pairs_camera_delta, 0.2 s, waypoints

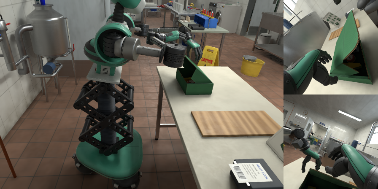R 251 -333 1302, 66 40 64, 71 -63 -33, 30, tips 15 24 124, 21 70 125, 4 70 125, -13 70 121, -27 72 109. L 364 -254 1437, 7 94 33, -55 -24 80, 60, tips 15 -9 124, 21 -84 125, 4 -84 125, -12 -85 121, -27 -87 109. Base. Camera 1402, 3 -87 -49

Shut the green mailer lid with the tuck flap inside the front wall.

R: position x=+6 y=-18 z=+18 rotation rx=+0.0 ry=+0.6 rz=-8.2 grip=+1 thumb thumb_x=+0 thumb_y=-1 thumb_z=+0 little little_x=+0 little_y=+0 little_z=+0 | L: position x=+1 y=+0 z=-1 grip=+1 thumb thumb_x=+0 thumb_y=+0 thumb_z=+0 index index_x=+0 index_y=+0 index_z=+0 middle middle_x=+0 middle_y=+0 middle_z=+0 ring ring_x=+0 ring_y=+0 ring_z=+0 little little_x=+0 little_y=+0 little_z=+0
